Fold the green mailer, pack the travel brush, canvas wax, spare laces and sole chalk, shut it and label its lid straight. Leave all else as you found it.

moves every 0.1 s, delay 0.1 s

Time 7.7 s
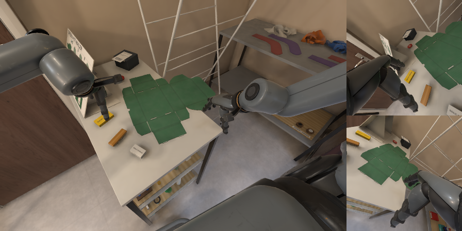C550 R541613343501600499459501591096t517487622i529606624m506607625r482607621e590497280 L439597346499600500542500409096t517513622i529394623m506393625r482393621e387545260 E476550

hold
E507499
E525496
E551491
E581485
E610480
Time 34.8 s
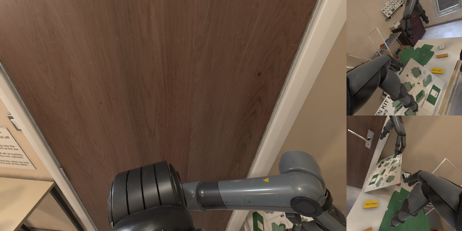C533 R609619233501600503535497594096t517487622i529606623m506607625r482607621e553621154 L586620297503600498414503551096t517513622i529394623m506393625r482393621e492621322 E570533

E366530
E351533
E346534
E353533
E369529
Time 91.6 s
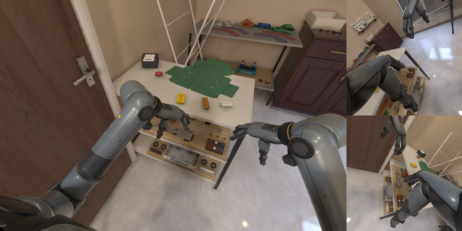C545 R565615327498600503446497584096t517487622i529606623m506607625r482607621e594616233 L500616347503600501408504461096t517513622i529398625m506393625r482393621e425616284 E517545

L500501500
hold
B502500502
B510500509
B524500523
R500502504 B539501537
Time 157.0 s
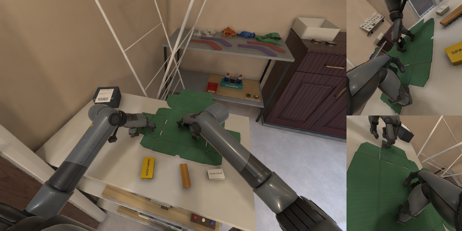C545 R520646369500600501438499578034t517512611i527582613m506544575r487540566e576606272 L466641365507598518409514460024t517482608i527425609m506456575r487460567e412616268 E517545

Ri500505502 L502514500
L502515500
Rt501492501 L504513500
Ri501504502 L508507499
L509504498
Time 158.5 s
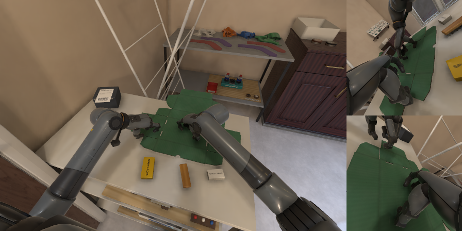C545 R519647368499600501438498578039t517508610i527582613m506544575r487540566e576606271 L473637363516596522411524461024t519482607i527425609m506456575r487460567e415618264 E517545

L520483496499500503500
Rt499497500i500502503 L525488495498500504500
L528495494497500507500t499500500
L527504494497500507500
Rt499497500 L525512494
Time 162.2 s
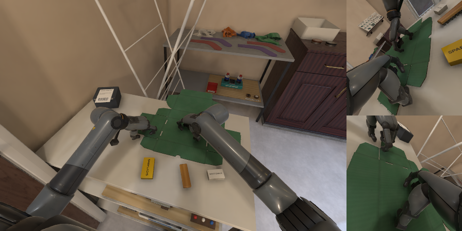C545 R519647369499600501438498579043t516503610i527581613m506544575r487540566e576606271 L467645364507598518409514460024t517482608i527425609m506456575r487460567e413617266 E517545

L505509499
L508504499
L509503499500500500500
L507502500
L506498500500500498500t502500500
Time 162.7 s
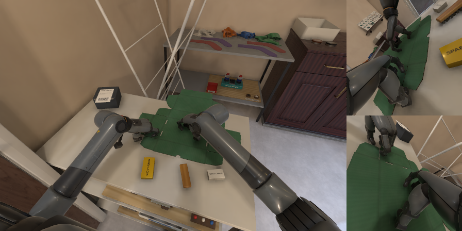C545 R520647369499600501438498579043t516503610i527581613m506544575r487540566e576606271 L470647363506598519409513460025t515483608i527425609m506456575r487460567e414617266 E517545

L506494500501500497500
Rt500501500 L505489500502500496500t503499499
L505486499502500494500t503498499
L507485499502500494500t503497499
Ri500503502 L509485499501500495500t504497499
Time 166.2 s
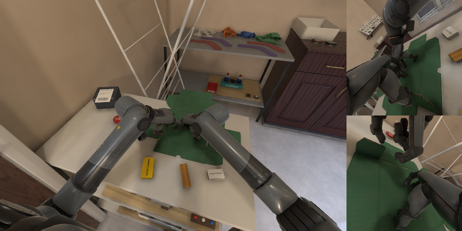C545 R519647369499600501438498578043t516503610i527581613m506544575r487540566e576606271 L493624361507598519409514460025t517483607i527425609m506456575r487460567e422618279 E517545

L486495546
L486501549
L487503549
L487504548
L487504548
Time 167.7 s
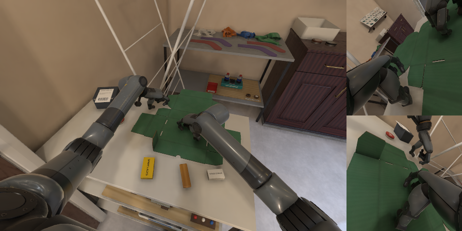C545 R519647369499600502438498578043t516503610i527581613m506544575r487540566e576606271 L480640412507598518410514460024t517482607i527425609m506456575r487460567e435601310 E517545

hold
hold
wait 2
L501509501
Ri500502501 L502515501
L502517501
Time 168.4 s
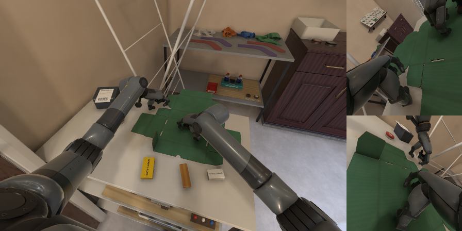C545 R519647369499600502438498578043t516503610i527581613m506544575r487540566e576606271 L480644411507598518410514460024t517482607i527425609m506456575r487460567e435601310 E517545

L503514501
L506509499
L509505498
Ri500501502 L509503499
L508502499t501500501
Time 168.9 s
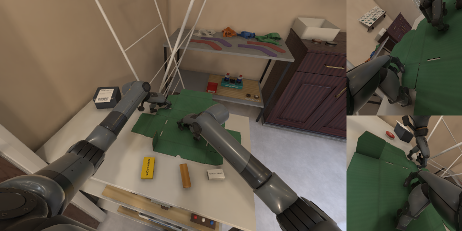C545 R520647369499600501438498578043t516503610i527581613m506544575r487540566e576606272 L483647411506598519410513460025t515483607i527425609m506456575r487460567e437602310 E517545

L508499499500500499500
L507495500501500497500t504499500
R503513498t501499501 L507490500501500495500
L506487499502500494500t506498498
L507486499502499494500t505497498
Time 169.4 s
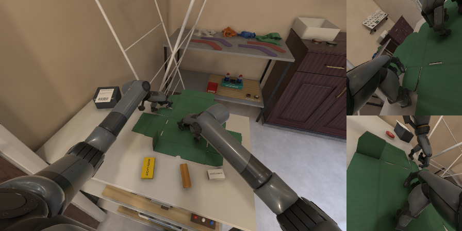C545 R520647368499600501438499578044t517502610i527580613m506544575r487540566e576606271 L485642410512597521410520461025t518483608i527425609m506456575r487460567e436604308 E517545

R502513499t499499501 L504485500502499496500t500499500
Ri500503502 L506484499501500498500t498500500
R502513499 L511483499
Ri500503503 L518484498499500501500
Rt498499501 L523486496498500503500e511498504
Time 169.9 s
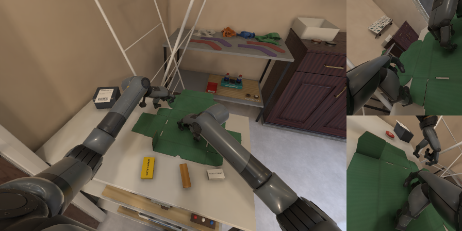C545 R520647368499600501438499578044t517502610i527580613m506544575r487540566e576606271 L491633409515596523411523460024t517482607i527425609m506456575r487460567e436604308 E517545

L527493495497500506500e515498506
Rt498500500 L529500494496500508500
Ri500504502 L527509495
L523517496
Rt498500501i500505502 L518523496
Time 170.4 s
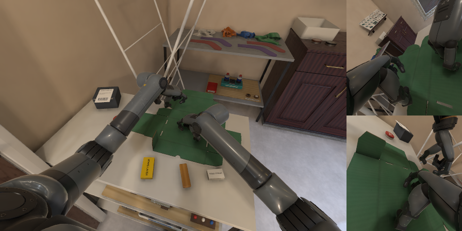C545 R519647368499600501438498579044t517502610i527580613m506544575r487540566e575606271 L504634405507598518410514459024t517482607i527425609m506456575r487460567e443604309 E517545

L515524497
L511524499
L508521500
L503514501
Rt497500500
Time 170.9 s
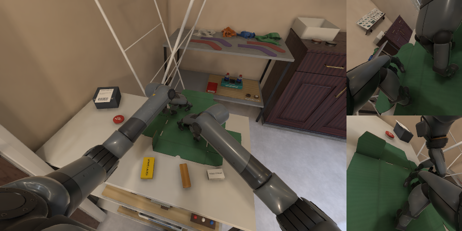C545 R519647368499600501438498579044t517502610i527581613m506544575r487540566e575606271 L510644403507598518410514459024t517482607i527425609m506456575r487460567e446606308 E517545

Ri500505502 L500502502
hold
L498500502
L487490505
Ri501506502 L475480509
L468479511
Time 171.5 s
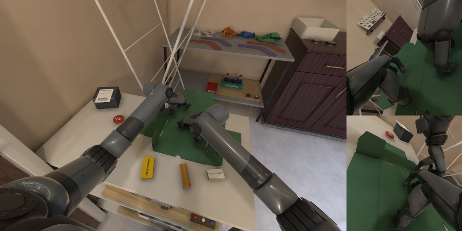C545 R519647368499600501438498579043t516503610i527581613m506544575r487540566e575606271 L504639405507598519410514459024t517482607i527425609m506456575r487460567e443605308 E517545

L466484512
L465496513
L464509513
L464518512
L467519511
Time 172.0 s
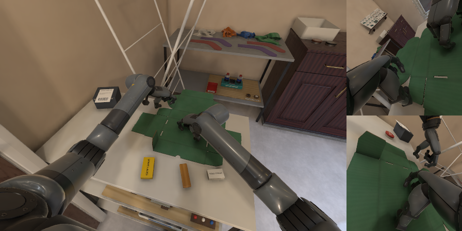C545 R520647368499600501438498579043t516503610i527581613m506544575r487540566e576606271 L485638410507598519410514460024t517482607i527425609m506456575r487460567e436602310 E517545

Ri501506503 L480513508
L494506504
hold
hold
L502508502
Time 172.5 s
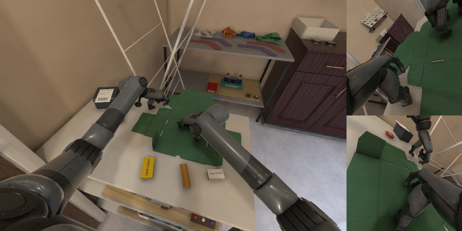C545 R519647368499600501438498579043t516503610i527581613m506544575r487540566e576606271 L480641412507598519410514459024t517482607i527425609m506456575r487460567e435601310 E517545

L503515502500501500500
Ri500507503 L505517502500502500500
L505515502
L507510500
L509505499
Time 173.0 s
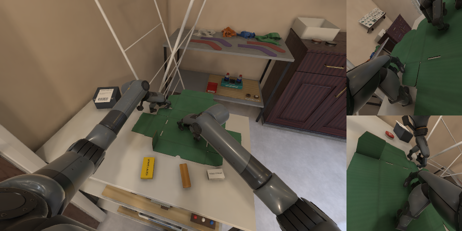C545 R519647368499600501438498579043t515503610i527581613m506544575r487540566e576606271 L482647411507598519409514461024t517482607i527425609m506456575r487460567e437602310 E517545

Rt499500501 L509503499
L509502500
Ri501508503 L508499500
L507495500500500498500t504498500
R502513499 L507490500501500495500t505497499
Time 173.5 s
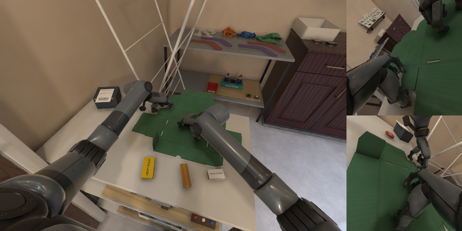C545 R520647368499600501438498579043t516502610i527580613m506544575r487540566e576606271 L485645411507598519409514461027t514485609i527425609m506456575r487460567e437602310 E517545

L508487499502500493500
L509486498502500494500t506496498
L510486498501500495500t507495498
Ri501509502 L514485497t507495498
L517485496t507495498
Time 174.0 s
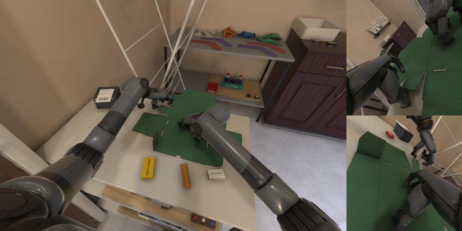C545 R520647368499600501438498579043t516503610i527581613m506544575r487540566e576606271 L488636410516596523410524462026t515484607i527425609m506456575r487460567e436603308 E517545

L523486495498500501500t507495499
Rt499500501 L527490494498500503500t507497499
R500513500 L529497493497499505500t506498500
Rt499500500 L529505493496499507500
L528514494t502502502
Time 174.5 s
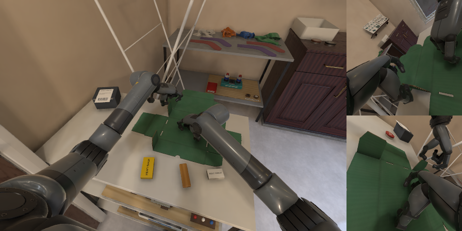C545 R520647368499600501438498579043t516504610i527582613m506544575r487540566e576606271 L500630406509598519409516461020t522478605i527425609m506456575r487460567e440602311 E517545

Ri501507502 L522521495t500504502
R500513501 L517525496t498504502
L514524497t497503501
Rt500500501 L511524498t497502501
Ri501507503 L507522500t497502501
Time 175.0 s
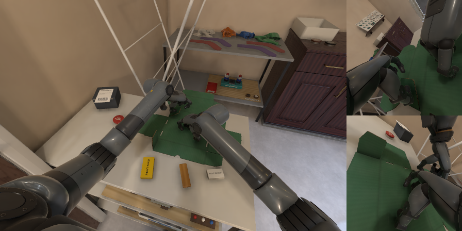C545 R519647368499600501438498579043t516503610i527582613m506544575r487540566e575606272 L509641403507598518409514461024t520482608i527425609m506456575r487460567e445605309 E517545

R500513500 L503515502t497501501
L501506502
hold
R501513500 L501502502
L500499503
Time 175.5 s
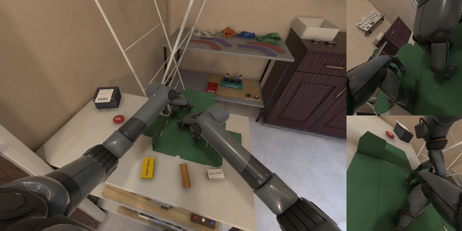C545 R520647368499600501438498579043t516503610i527581613m506544575r487540566e576606271 L511644403507598519409514461025t517483608i527425609m506456575r487460567e446606308 E517545

L496481503t500500499
Ri501507503 L492461502
L490454497
R503511499t501509498i500500498 L489458489
R515500494503503498500t501513497i500496496 L490473473t500499500e486510487
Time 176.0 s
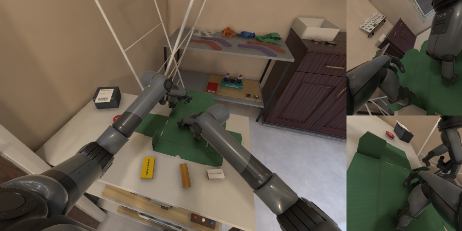C545 R520647368499600501438498578043t516503610i527581613m506544575r487540566e576606271 L507627401508598519409515461025t517483607i527425609m506456575r487460567e442604309 E517545

R529487489508505497500t501513497i500494496 L492489460499500501500t500502501i500497500
R535473486512506497500i499494498 L497503453497501502500t500506504i500494504
R536471481511506498500t501508499i500493499m500500498r500500499 L501512452495503502500
R534484474507504499500t500501500i500498500m500499500r500500501 L506527462492504503500
R531497469504503499500m500499500r500500501 L510540475490505504500i500499501
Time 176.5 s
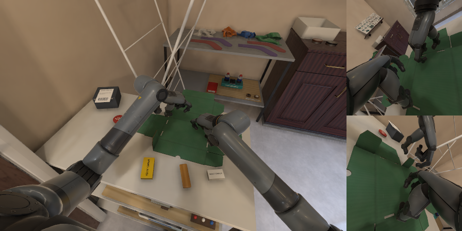C545 R537637359503598518445487583022t518520607i526573609m506544574r487540566e589611255 L506627378505599513407509463034t517488611i527419613m506456575r487460567e434613297 E517545

R529506466m500500501r500500501 L511544482490506505500
R527510464 L508539485491505504500
R526510462 L504529490
R523509464 L501521496498501501500
R514506478 L500517499
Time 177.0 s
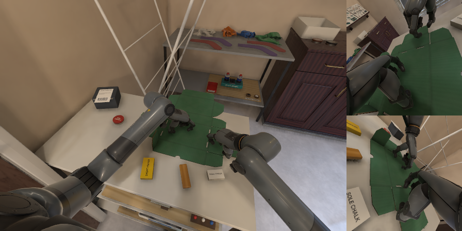C545 R551641339504598520446486583025t517518607i527575609m506544575r487540567e599612231 L509646370500600500405500469034t517489611i527419613m506456575r487460567e436615294 E517545

L500515501
L500515500
R500502503
hold
Lt501499502i500499502
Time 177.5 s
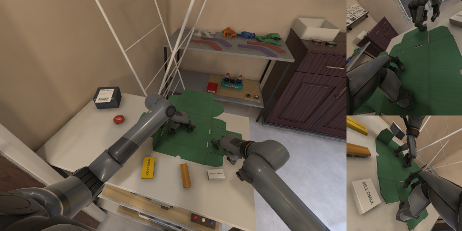C545 R553641338504598519446486583025t517518607i527575609m506544575r487540567e600612230 L510646371500600501405500469034t517489610i527419612m506456575r487460567e437615295 E517545

L499515500
hold
R501502503 Lt501499503
R501503504
hold
Li500498502
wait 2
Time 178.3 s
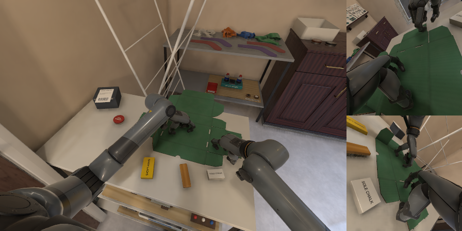C545 R553642338504598519446486583025t517518607i527575609m506544575r487540567e600612230 L510646371500600501405500469034t517489611i527420613m506456575r487460567e437614295 E517545

R500507502 Lt501498503i500497502
R499513502
R498516501
R497516502500501500500 Li500496502
R495511503
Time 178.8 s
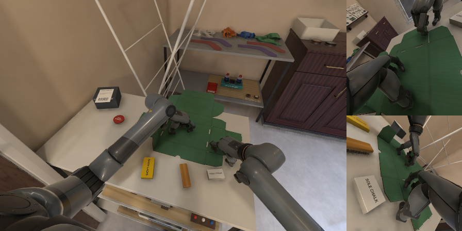C545 R552647338504598519447486583025t517518607i527575609m506544575r487540567e598614229 L509646371500600501405500469034t517489612i527420613m506456575r487460567e437614296 E517545

R492504505
R492502505
R494501504t501500501
R495498504t502501500 Lt502498502
R495494504502500502500t503502500 Li501495502
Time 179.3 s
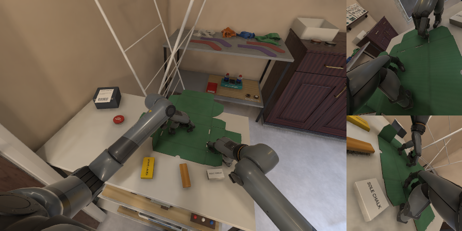C545 R549647339505598519447486584027t515516609i527575609m506544575r487540567e596615231 L509646371499600501405500469034t517489612i527420613m506456575r487460567e437614296 E517545

R495489504504500503500 Lt502497502
R494486503505500504500t504504498
R493485504505500504500t505505498
R491485504504500503500t505505497 Li501494502
R488484506t506506497
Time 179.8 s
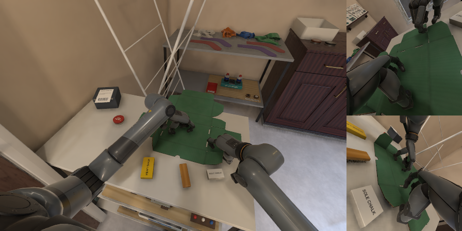C545 R547639339500596527447477582028t515515608i527575609m506544575r487540567e597615229 L509646372499600501405500469034t517489612i527420613m506456575r487460567e436614296 E517545

R483483508 Lt502496502
R478484510499500500500t506505498
R474489511496500499500
R472496512494501497500t504501501 Li500494502
R472503513493501496500t503499502
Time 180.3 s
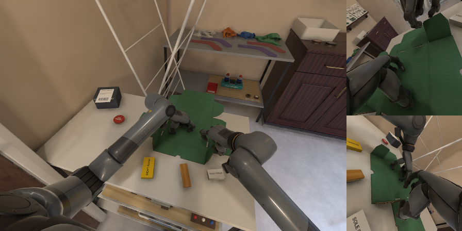C545 R537630343502597523447481583021t520522605i527575609m506544575r487540567e593615240 L509646371500600501405500470033t517488612i527419613m506456575r487460567e437614296 E517545

R474512512t501498502
R478520510498500499500t500496503 L501516501
R483524508t498495503
R486523507 L501516500t502498502
R490524506t498497501 Lt502498501
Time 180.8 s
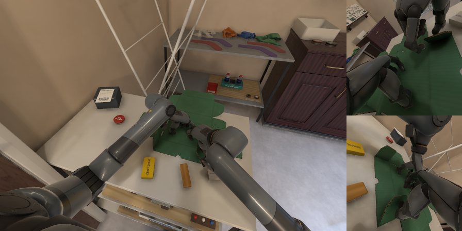C545 R525639346505598519447486584025t520518608i527575609m506544575r487540567e585617247 L510646371500600501405500470033t517488612i527419613m506456575r487460567e437614296 E517545

R494522505t498498500
R498514504
R500506503
Rt499500500 L500516500
hold
